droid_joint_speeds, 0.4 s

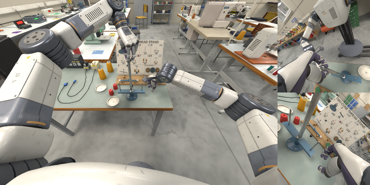R joints 73 26 -77 99 -131 71 -133, 586 -8 102, 0 0 -100, 90 43 0, 28, tips 15 25 124, 24 69 126, 6 68 125, -10 40 66, -21 39 60. L joints 104 23 -86 52 133 -109 -92, 576 136 313, 1 0 -100, 69 72 1, 7, tips 16 -34 123, 25 -56 125, 6 -58 125, -10 -43 56, -22 -42 51. Torso joints 608. Camera 127 12 557, 66 10 -74, 15 -99 0

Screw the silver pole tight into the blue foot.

[0.00, 0.00, 0.00, 0.01, 0.00, 0.01, 0.00, 0.71, 0.000, 0.000, 0.000, 0.000, 0.000, 0.000, 0.000, 0.000, 0.000, 0.000, 0.000, 0.000, 0.000, 0.000, 0.000, 0.08, 0.38, -0.11, 0.55, 0.08, 0.72, 0.90, 0.84, 0.008, 0.024, 0.005, 0.002, -0.023, 0.006, 0.000, -0.023, 0.006, 0.000, 0.000, 0.000, 0.000, 0.000, 0.000, -0.002]
